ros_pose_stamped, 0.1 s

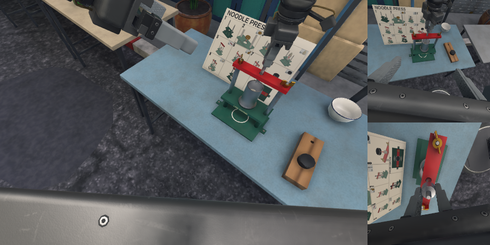R 575 -231 322, 0 0 -100, -97 23 0, 27. L 402 42 512, 38 -67 -64, -86 -50 2, 110. Base. Camera 119 5 670, 52 3 -85, 6 -100 0
right_pose: {position: {x: 0.5750, y: -0.2314, z: 0.3218}, orientation: {x: 0.621, y: -0.784, z: 0.000, w: 0.001}}
right_gripper: {position: 0.0267}
left_pose: {position: {x: 0.4022, y: 0.0415, z: 0.5117}, orientation: {x: 0.787, y: -0.449, z: 0.363, w: 0.217}}
left_gripper: {position: 0.1100}
base: {forward: 0.0000, left: 0.0000, turn_left: 0.000}

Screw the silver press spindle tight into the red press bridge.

right_pose: {position: {x: 0.5733, y: -0.2334, z: 0.3206}, orientation: {x: 0.369, y: -0.929, z: 0.003, w: 0.003}}
right_gripper: {position: 0.0000}
left_pose: {position: {x: 0.4014, y: 0.0410, z: 0.5122}, orientation: {x: 0.787, y: -0.450, z: 0.363, w: 0.217}}
base: {forward: 0.0001, left: 0.0000, turn_left: 0.000}
